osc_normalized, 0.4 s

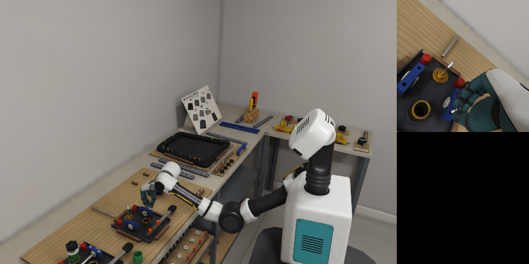R 678 -150 896, 0 0 -100, 100 -10 0, 1, tips 16 38 125, 24 56 126, 7 52 126, -10 42 61, -21 40 54. Base. Camera 58 801 1773, 35 -84 -42, -92 -39 2

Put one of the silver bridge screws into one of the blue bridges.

[0.001, 0.000, -0.046, -0.092, -0.035, 0.016, 0.99, 0.000, 0.000, 0.000, 0.000, 0.000, 0.000, 0.000, 0.000, 0.000, 0.000, 0.000, 0.000, 0.000, 0.000, 0.000, 0.000, 0.000, 0.000]
